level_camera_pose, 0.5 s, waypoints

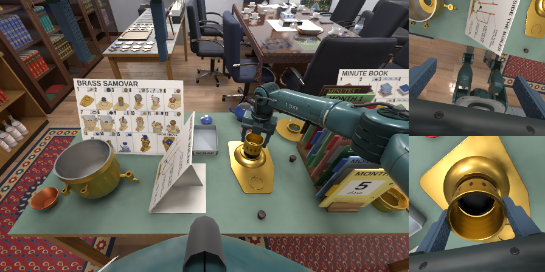R 190 515 489, 0 100 0, 93 0 -37, 72. L -123 106 288, 0 100 0, 100 0 0, 110. Base. Head 0 45. Camera 607, 0 70 71, 100 0 0
R547629372500600500593500463072 L469527322500600500600500500110 B500500500 E500500

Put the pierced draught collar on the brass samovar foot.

R547634372500600500593500463062
